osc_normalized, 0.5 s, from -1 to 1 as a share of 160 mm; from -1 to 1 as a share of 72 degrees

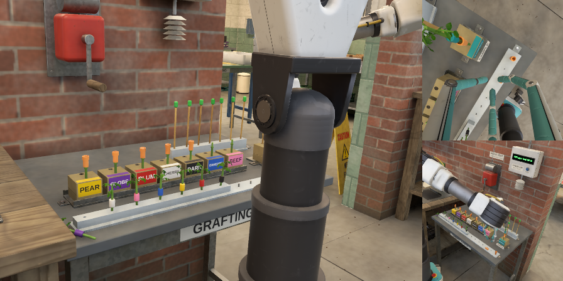R 413 -332 83, 0 0 -100, -99 -12 0, 28, tips 0 -20 200, 18 10 200, -18 10 199. Camera -446 414 401, 83 -49 -27, -50 -86 5

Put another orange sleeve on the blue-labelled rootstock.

[-0.065, -0.338, -0.165, 0.000, 0.000, 0.000, 0.67, 0.000, 0.000, 0.000, 0.000, 0.000, 0.000, 0.000, 0.000, 0.000]
